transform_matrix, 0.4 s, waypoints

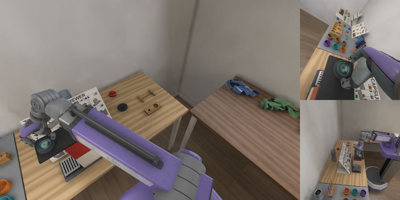R 496 359 328, 0 0 -100, 27 96 0, 62, tips 15 8 122, 24 86 123, 7 85 123, -8 29 66, -17 31 57. Base. Camera 21 130 894, 55 -36 -75, -55 -84 0
matrix: -0.963 0.271 0.001 0.496 0.271 0.963 0.002 0.359 -0.001 0.002 -1.000 0.328; gripper: 0.062; thumb: 0.015 0.008 0.122; index: 0.024 0.086 0.123; middle: 0.007 0.085 0.123; ring: -0.008 0.029 0.066; little: -0.017 0.031 0.057
base: 0.000 0.000 0.000

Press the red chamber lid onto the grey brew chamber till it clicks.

matrix: -0.890 0.456 0.000 0.556 0.456 0.890 0.001 0.295 0.001 0.001 -1.000 0.341; gripper: 0.066; thumb: 0.015 0.007 0.122; index: 0.024 0.089 0.123; middle: 0.007 0.088 0.123; ring: -0.009 0.031 0.074; little: -0.017 0.032 0.069
